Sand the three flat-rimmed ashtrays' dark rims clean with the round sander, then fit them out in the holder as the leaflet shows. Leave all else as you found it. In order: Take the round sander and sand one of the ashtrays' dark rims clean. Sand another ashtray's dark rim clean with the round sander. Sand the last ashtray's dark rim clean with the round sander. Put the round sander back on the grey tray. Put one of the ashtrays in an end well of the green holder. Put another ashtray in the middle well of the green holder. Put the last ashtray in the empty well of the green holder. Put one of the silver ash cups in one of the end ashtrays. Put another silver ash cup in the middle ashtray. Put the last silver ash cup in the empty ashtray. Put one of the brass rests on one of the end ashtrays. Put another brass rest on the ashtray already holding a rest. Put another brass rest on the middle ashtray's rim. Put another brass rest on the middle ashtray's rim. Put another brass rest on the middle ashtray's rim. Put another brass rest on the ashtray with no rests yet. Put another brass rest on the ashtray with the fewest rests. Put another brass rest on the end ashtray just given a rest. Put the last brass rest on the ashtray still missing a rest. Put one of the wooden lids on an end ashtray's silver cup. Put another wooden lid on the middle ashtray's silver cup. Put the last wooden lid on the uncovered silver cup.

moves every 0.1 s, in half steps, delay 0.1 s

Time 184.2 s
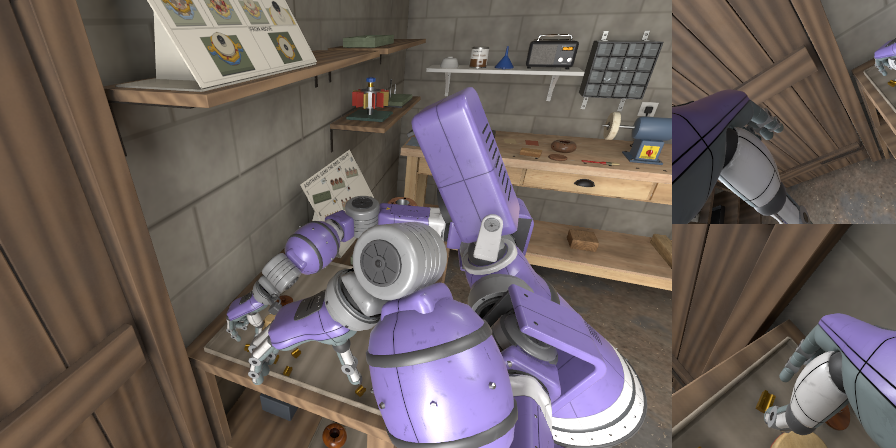C529 R439677418500600500400500508019t515524625i515570625m507544574r490540566e517620471 L487599330500600500597500476096t515512623i521394624m504394625r487393622e533607281

R500524500t501505499i501496499
R500516500t500502500i500498500
R500510500t500504499i500497499
Rt500507499i500494499m500500498r500500498
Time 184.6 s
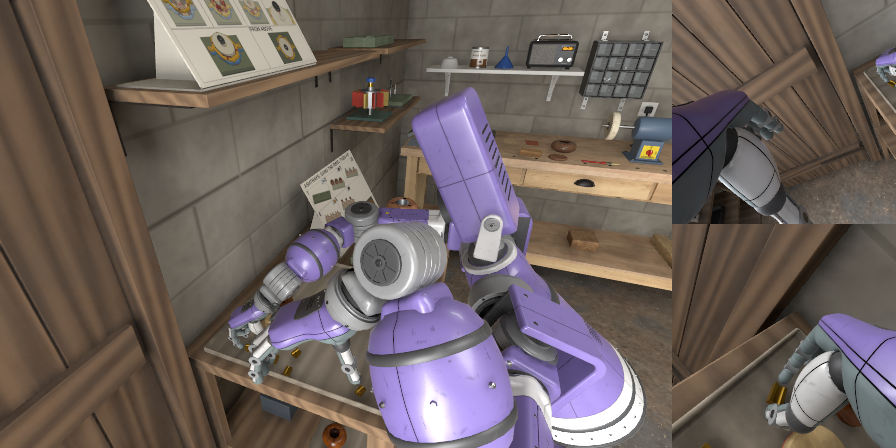C529 R439683418500600500400500508014t515527624i516567625m507544574r490540566e517623470 L487598330500600500597500476096t515512623i521394624m504394625r487393622e533607281

Rt500499500i499500500m499500500r500499500
Rt500500501i500500501r500500501
Rt501500500m500500501r500500501
Rt501507499i501494499m500500498r500501499
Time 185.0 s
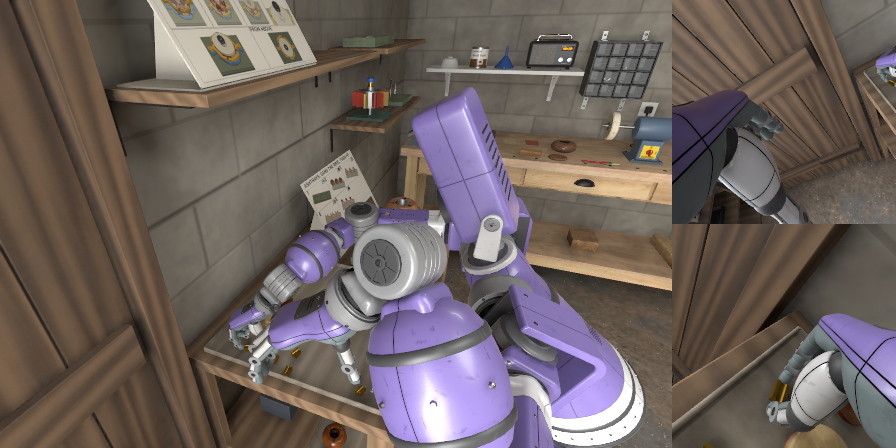C529 R439683418500600500400500508011t515529624i515566625m506544573r490540565e517624470 L487598330500600500597500476096t515512623i521394624m504394625r487393622e533607281

Rt501512497i501488497m500500497r500500497
Rt499500500i500496500m500500501r500500501
Rt500501500i500498500m500500502r500500501
Rt500506498i501494498m500500499r500500499
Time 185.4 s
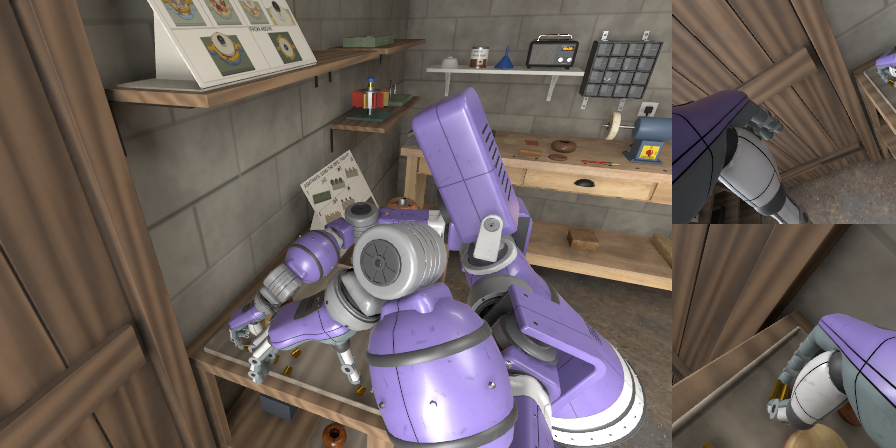C529 R439683418500600500400500508008t515531624i515564626m506543573r490540565e517624470 L487598330500600500597500476096t515512623i521394624m504394625r487393622e533607281

Rt501511497i501490497m500500497r500500497
hold
Rt501511497i501490497m500500497r500500497
Rm500500497r500500497
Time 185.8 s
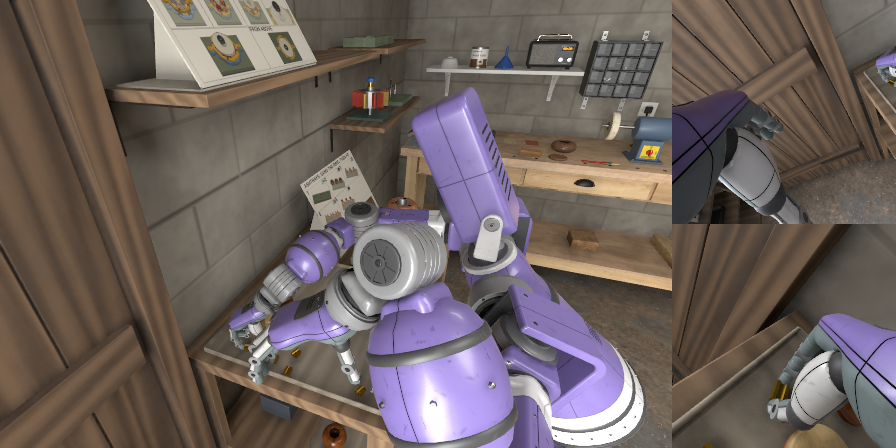C529 R439683418500600500400500508007t515532624i515563625m506543571r490540563e517624470 L487598330500600500597500476096t515512623i521394624m504394625r487393622e533607281

Rm500500497
Rm500500497r500501497
R501496499
R501480499m500500497r500501497
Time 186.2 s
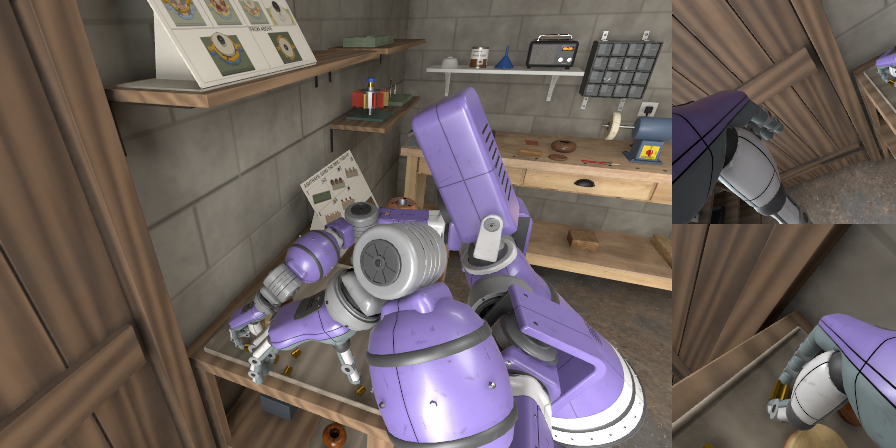C529 R439683418500600500400500508007t515532624i515563625m506544567r490541559e517624470 L487598330500600500597500476096t515512623i521394624m504394625r487393622e533607281

R503464503
R512456513500502500500m500500497r500501498
R524452527500506500500e512464532
R539446543500508500500
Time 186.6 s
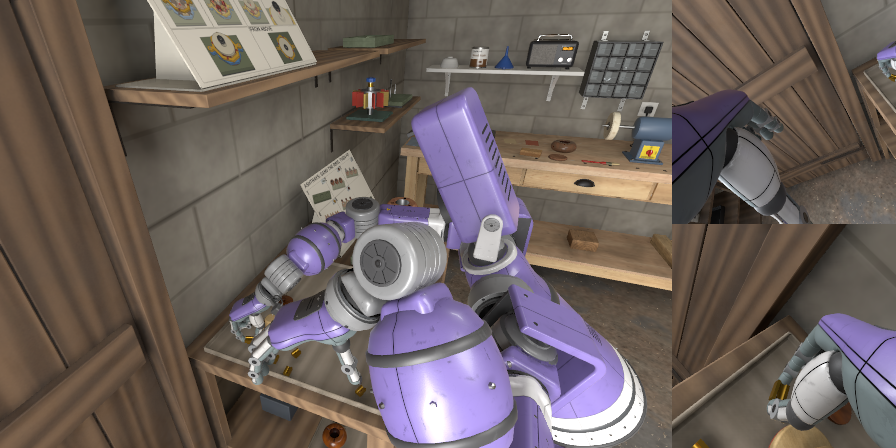C529 R441676420500600500400500509007t515532624i515563625m506544564r490542557e517621472 L487599330500600500597500476096t515512623i521394624m504394625r487393622e533607281

R549444555501510499500m500501499r500501499
R557460561500512497500
R561474566499512499500
R565488570500514500500e550490571
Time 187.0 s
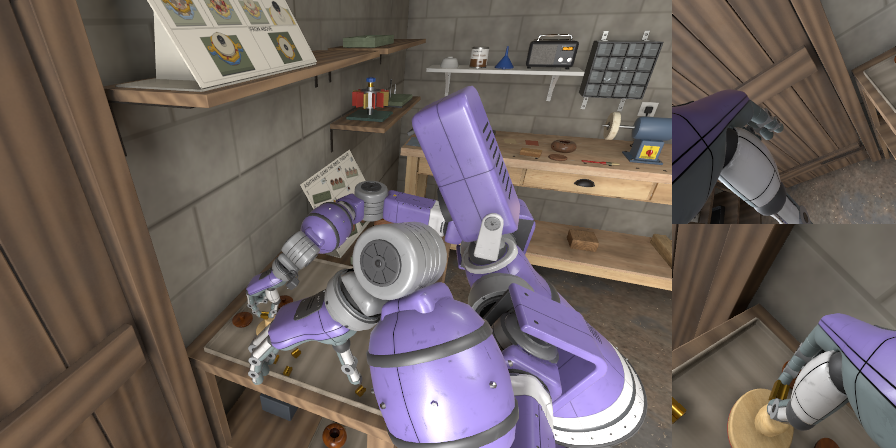C529 R452666432500600500401500517007t515532624i515563625m506545563r490543556e523614485 L487599330500600500597500476096t515512623i521394624m504394625r487393622e533607281

R571490576501516499500e556484568
R575492581500516497500
R573488582499514499500
R575494581500516497500
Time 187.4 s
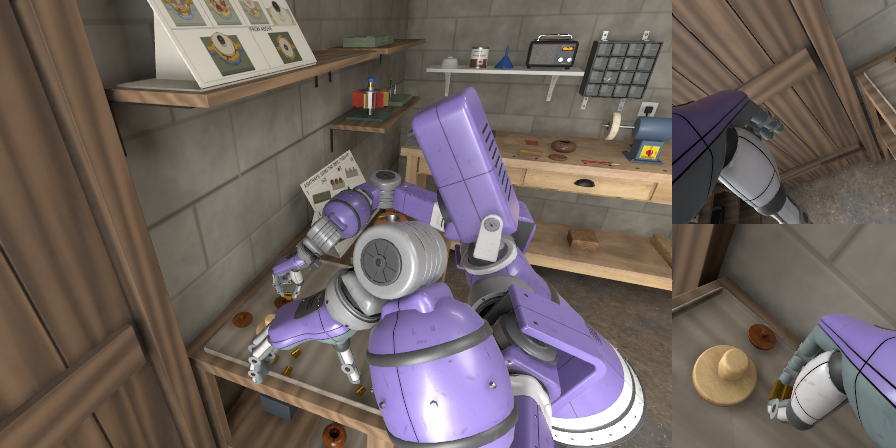C529 R466664448499600500404499527007t515532624i515563625m506545563r490543556e535611500 L487598330500600500597500476096t515512623i521394624m504394625r487393622e533607281

R575492581501516499500
R573492579501516499500e581496551
R573492579500516497500e586494549
R573492579500516497500
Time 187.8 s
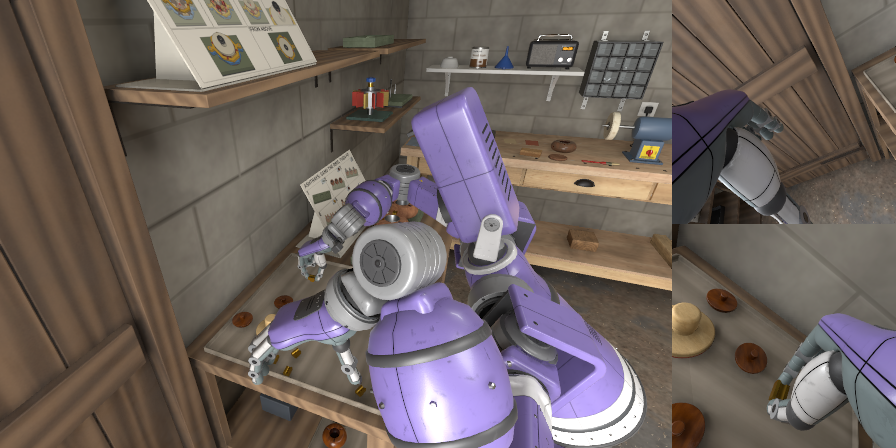C529 R480662462499600500407499537007t515532624i515563625m506545563r490543556e552612512 L487599330500600500597500476096t515512623i521394624m504394625r487393622e533607281

R573490579500514497500
R575490581500516500500
R575492581500516500500
R575492581501516499500
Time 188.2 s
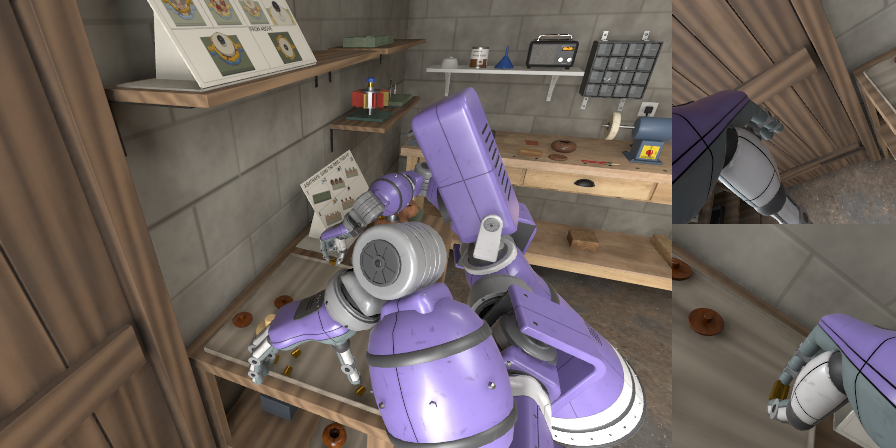C529 R498660481499600500413499548007t515532624i515563625m506545563r490543556e573613520 L487598330500600500597500476096t515512623i521394624m504394625r487393622e533607281

R573490579500514497500
R573490579500516497500
R575490581500516500500
R572490578500514500500
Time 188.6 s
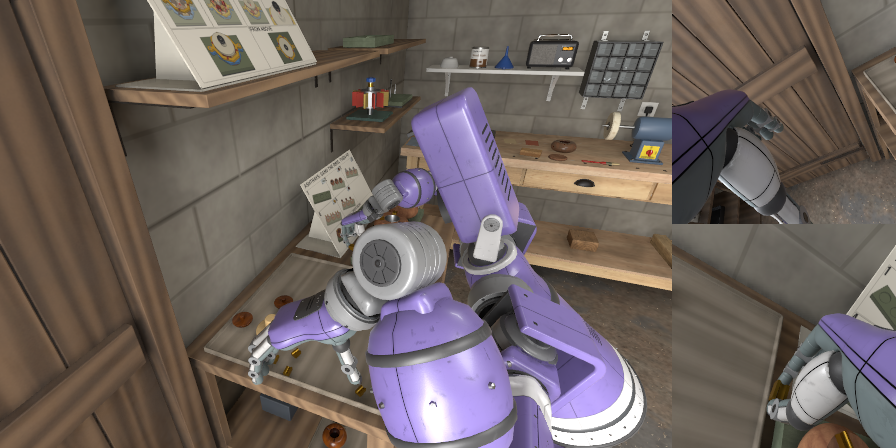C529 R511658496500600500418500557007t515532624i515563625m506545563r490543556e596617522 L487598330500600500597500476096t515512623i521394624m504394625r487393622e533607281

R572492578501514499500
R572494578501516499500e588526472 Le500498500
R573496579500516500500e583528466
R573498579500516500500e574524463
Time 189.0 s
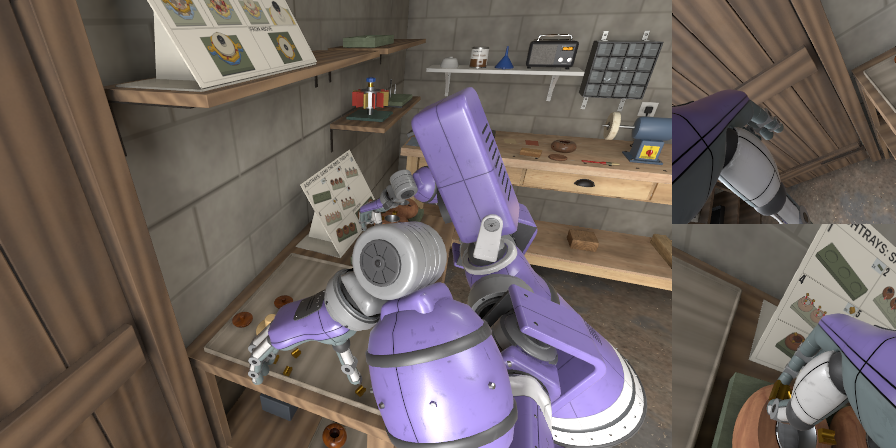C529 R529656515499600500425499567007t515532624i515563625m506545563r490543556e618621518 L487598330500600500597500476096t515512623i521394624m504394625r487393622e533607281

R573500579499516499500e566522463
R573500579500516500500e557520462
R575502581501516499500e553516463
R575506581501516499500e544512466
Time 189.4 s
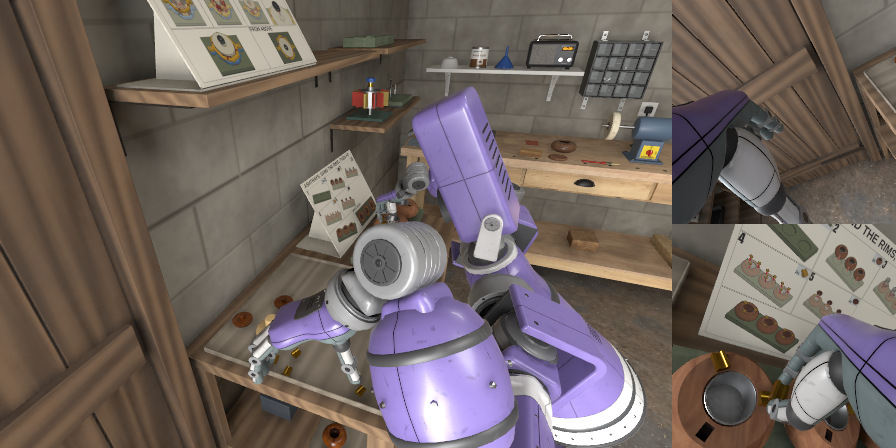C529 R544656532500600500433500575007t515532624i515563625m506545563r490543556e633626510 L487599330500600500597500476096t515512623i521394624m504394625r487393622e533607281

R571510576500514500500e534512469
R555512558500512500500
R535510539501508499500
R519510521501504499500
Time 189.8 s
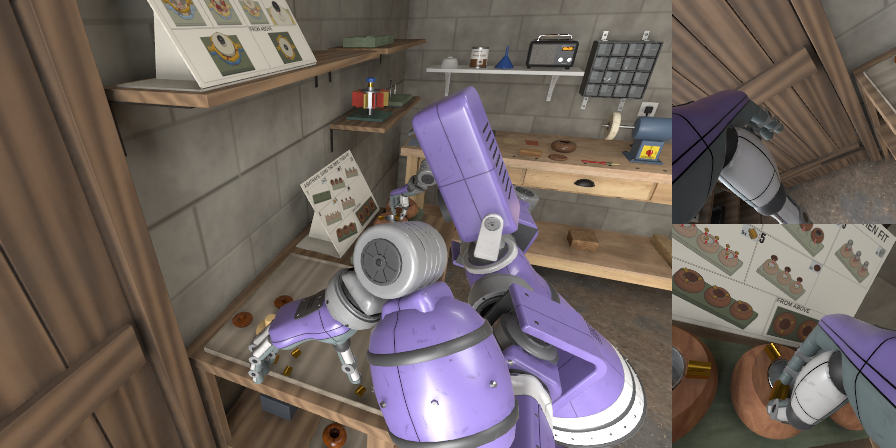C529 R557658545499600499440500580007t515532624i515563625m506545563r490543556e641629503 L487598330500600500597500476096t515512623i521394624m504394625r487393622e533607281

R507508507
R501506501
R500502500
R500500500500502500500
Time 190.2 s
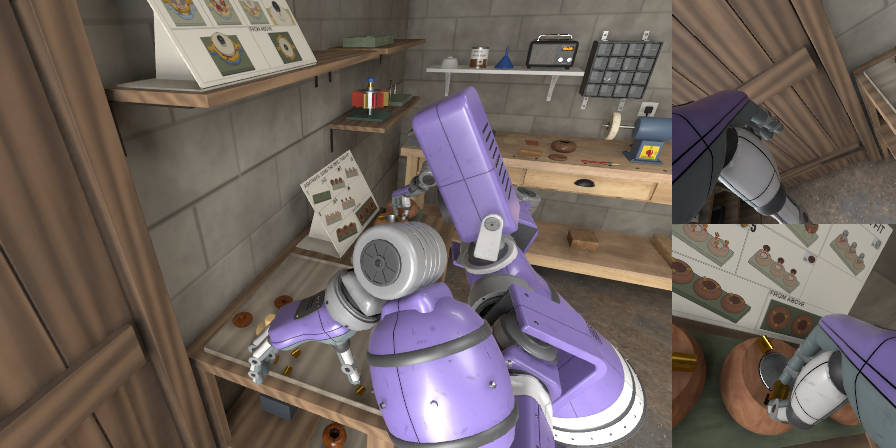C529 R559660548500600500441500581007t515532624i515563625m506545563r490543556e642629502 L487598330500600500597500476096t515512623i521394624m504394625r487393622e533607281

hold
hold
R500508500501500501500
R503516500501500504500
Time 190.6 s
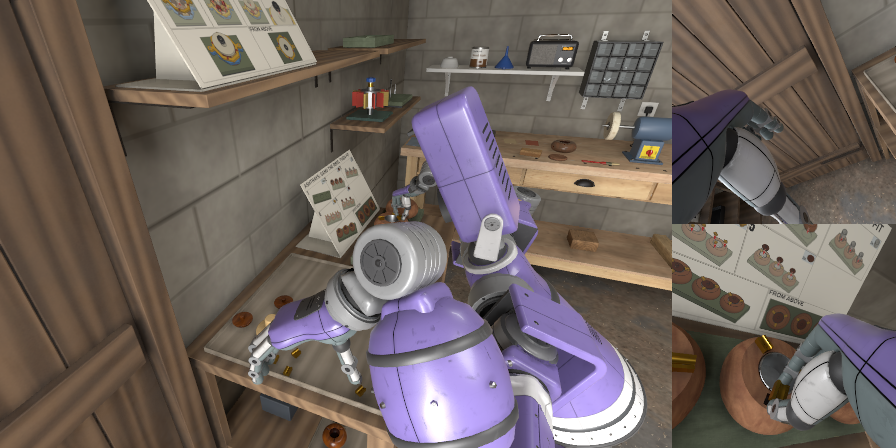C529 R559660548500600500442500582007t515532624i515563625m506545563r490543556e642629502 L487598330500600500597500476096t515512623i521394624m504394625r487393622e533607281

R503518500
R501514499
R500508500
R500506500
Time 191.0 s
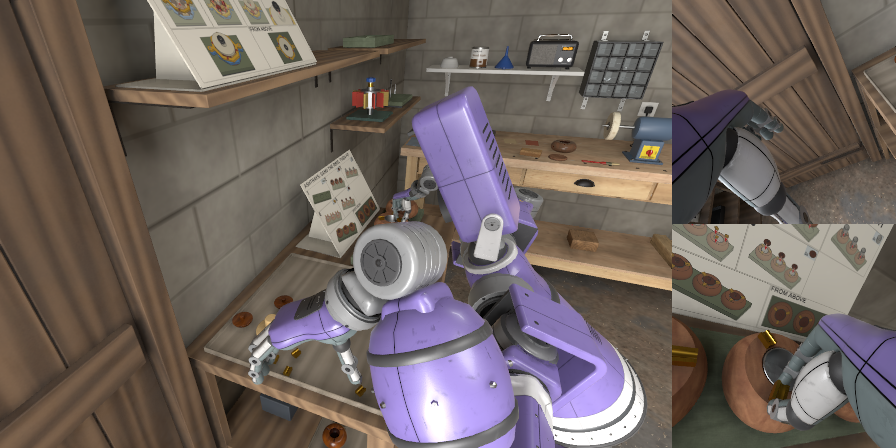C529 R559663548498600500442499582007t515532624i515563625m506545563r490543556e644630501 L487598330500600500597500476096t515512623i521394624m504394625r487393622e533607281

hold
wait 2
R500502500
R500504500t500508498i501493498
R500504500t500503499i500498499
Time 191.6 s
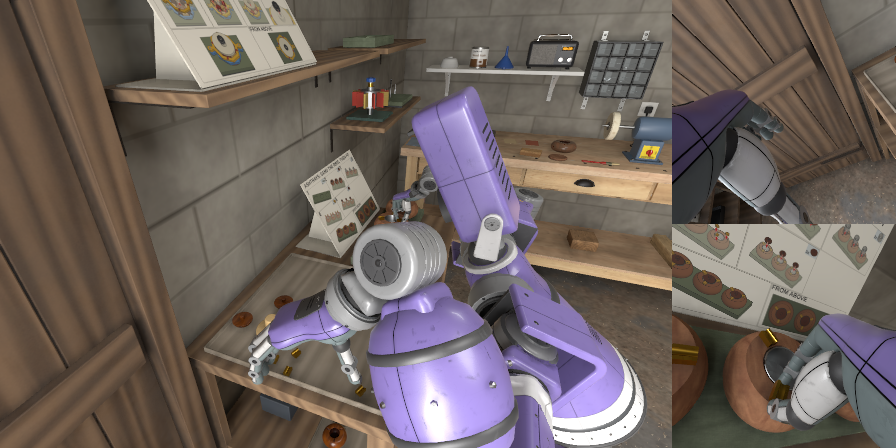C529 R559664548498600500442499582007t515532624i515563625m506545563r490543556e644630500 L487598330500600500597500476096t515512623i521394624m504394625r487393622e533607281

Rt500499500i500501500
Ri500501500
Rt500498500i500502500
Rt500498500i500503500
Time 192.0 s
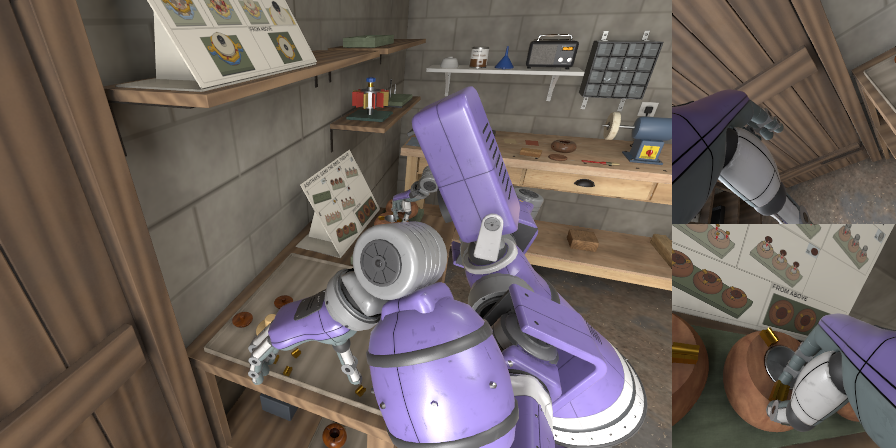C529 R559664548498600500442499582010t515530624i515564625m506545563r490543556e644630500 L487598330500600500597500476096t515512623i521394624m504394625r487393622e533607281

Rt500496500i500505500
hold
hold
Rt500498500m500499505r500498504
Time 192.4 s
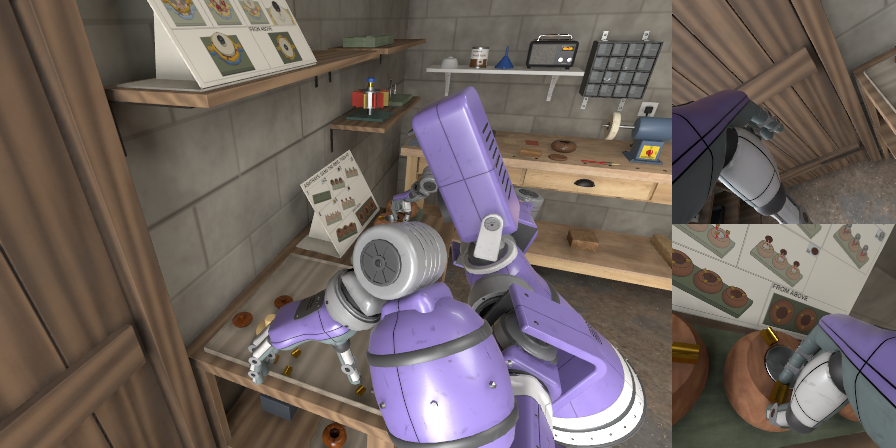C529 R559664548498600500442499582015t515526624i515568625m506545563r490543556e644630500 L487598330500600500597500476096t515512623i521394624m504394625r487393622e533607281

Rm500498507r500499505
Rm500498508r500499505
Rt500499500m500500506r500499506
Rm500501504r500499505
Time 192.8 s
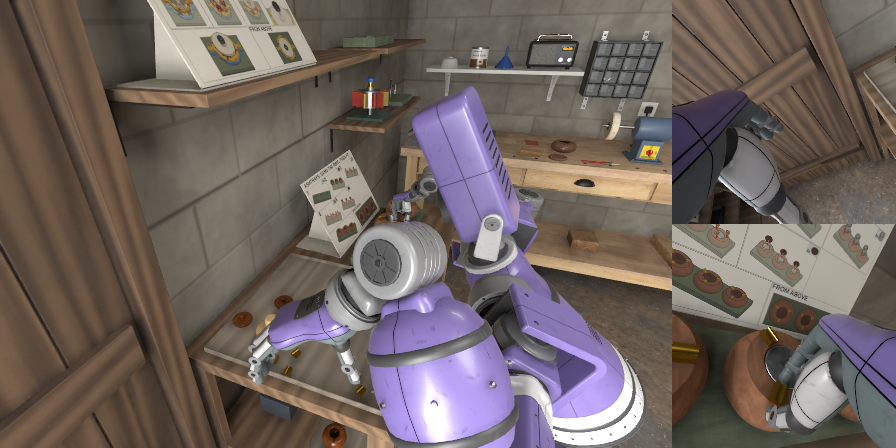C529 R559664548498600500442499582016t515525624i515569625m506543568r490542559e644630500 L487598330500600500597500476096t515512623i521394624m504394625r487393622e533607281

Rm500500502r500499504
R500498500m500500502
R500482500e497502503
R499466499t501502500i500499500r500500501e493502507
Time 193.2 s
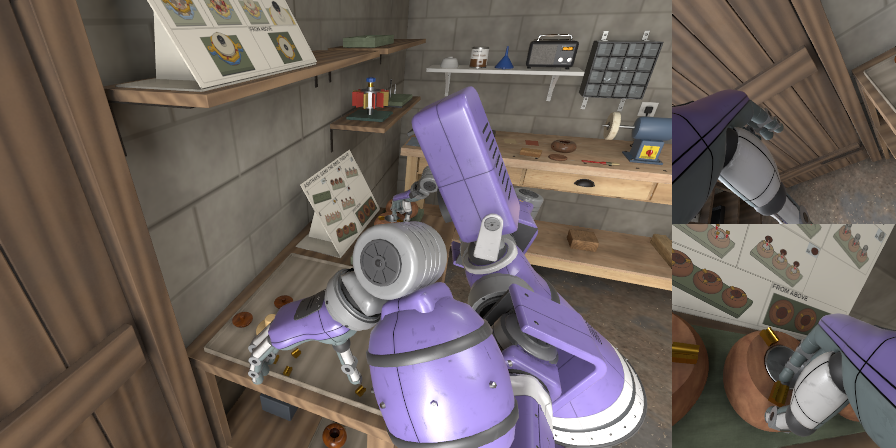C529 R559664548498600500442499582017t515524624i515570625m507543573r490540565e644630500 L487598330500600500597500476096t515512623i521394624m504394625r487393622e533607281

R495468494
R487480488500498500500t501506499i501494499m500501498r500500498
R464488465500494500500t500499500i500501500m500501500r500499500
R438492440499492499500t500503500i500498500r500500499
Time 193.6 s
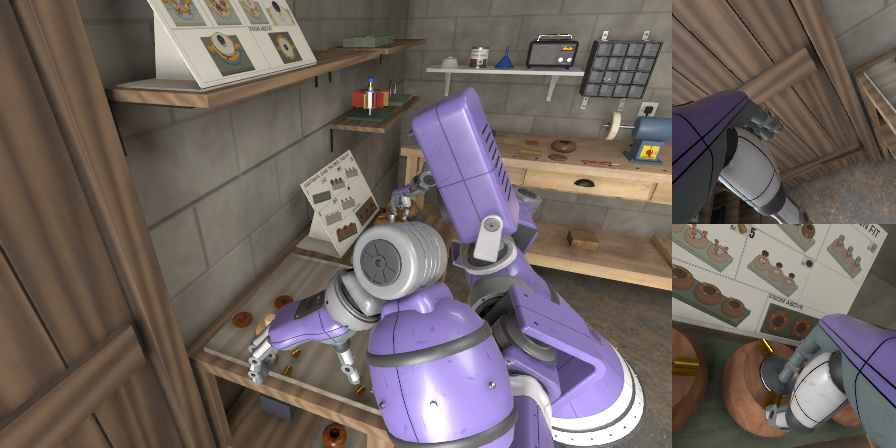C529 R558659547498600500442498581015t515526624i515569625m507543574r490540566e642629502 L487598330500600500597500476096t515512623i521394624m504394625r487393622e533607281

R425496425499490499500t499498501i499501501r500500501e460488536
R422500419500490500500t500501500i500499500e444490539
R420500416500488500500t500506499i500494499m500500498r500500499e437482543
R420500416500488500500t500499500i499500500m500500501r500500501e427478544
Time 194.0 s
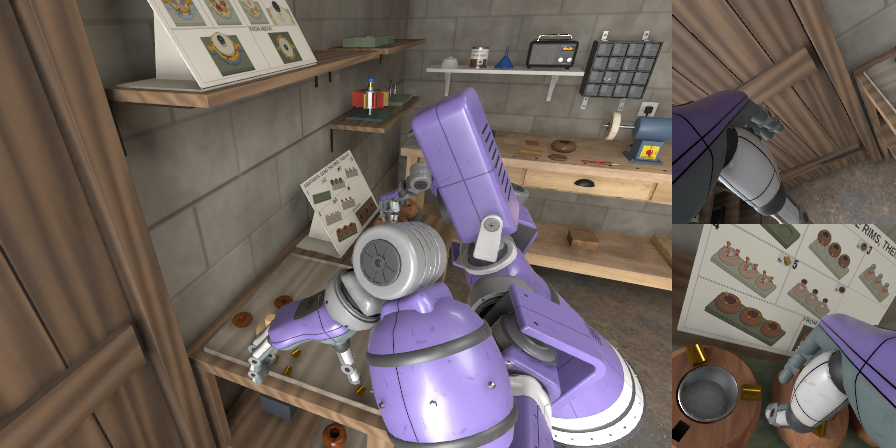C529 R544657532498600500437499577014t515527624i515568625m507544574r490540565e634627509 L487598330500600500597500476096t515512623i521394624m504394625r487393622e533607281

R424502415500488500500i500501501
R424500415500490500500i500503501r500500501
R427504415500490500500
R427508412499488499500
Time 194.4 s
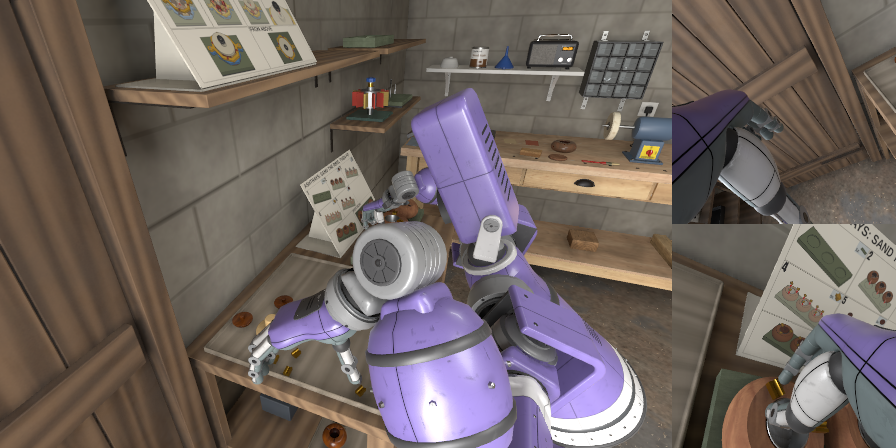C529 R529657516499600501431499572013t515527624i515567626m507544574r490540566e617622518 L487598330500600500597500476096t515512623i521394624m504394625r487393622e533607281

R428510414497488500500
R427512409499488501500e380474513
R430510410500490500500e378474504
R431510411500490500500e377476492
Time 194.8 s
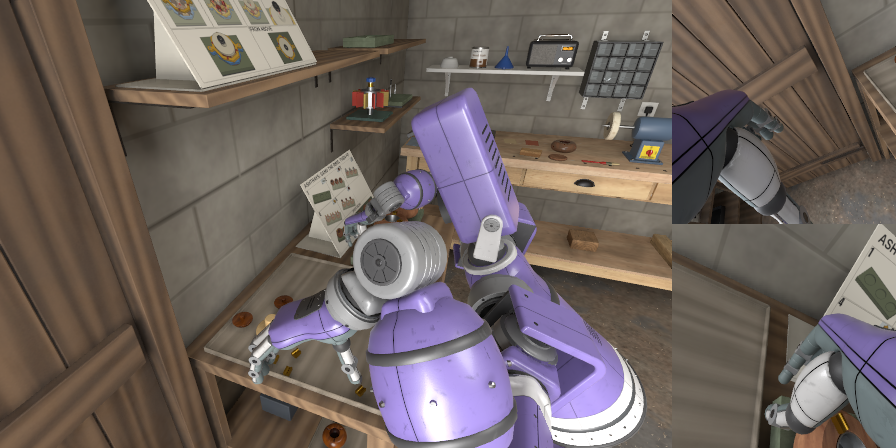C529 R512659495499600500425499566014t515526624i515567626m507544574r490540566e593616523 L487598330500600500597500476096t515512623i521394624m504394625r487393622e533607281

R433512410500488500500e381480480 Le496506501
R433510407500488500500
R436510410500490500500
R436510407499490501500
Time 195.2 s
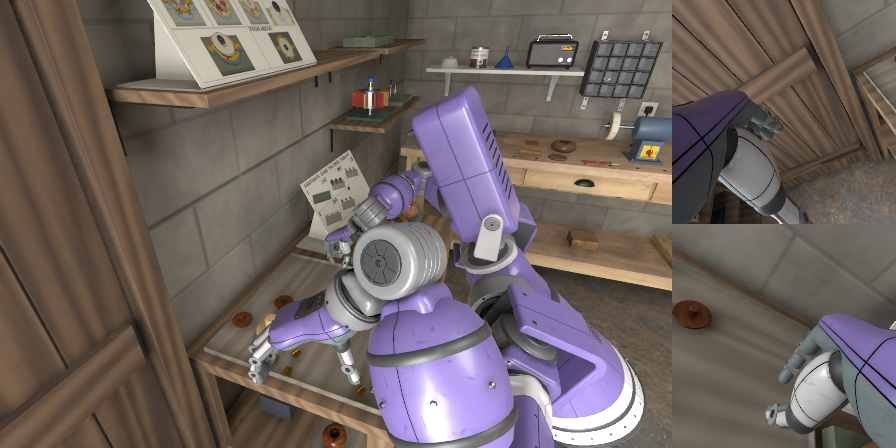C529 R498662476500600500420500560014t515526624i515567626m507544574r490540566e567612519 L487599330500600500597500476096t515512623i521394624m504394625r487393622e533607281

R436512404499488501500e397494447
R437512406500488500500e404494441
R440514406500488500500e410496433
R442514405499490501500
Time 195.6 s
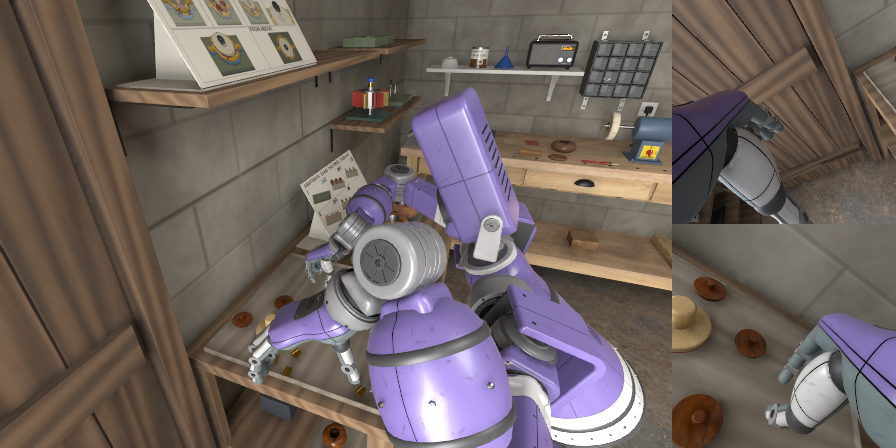C529 R484664456500600500415500553014t515526624i515567626m507544574r490540566e545611507 L487599330500600500597500476096t515512623i521394624m504394625r487393622e532607282

R443514403499490501500
R442518399500488500500
R443516403501488501500e439506420
R445516402500488503500e444508413
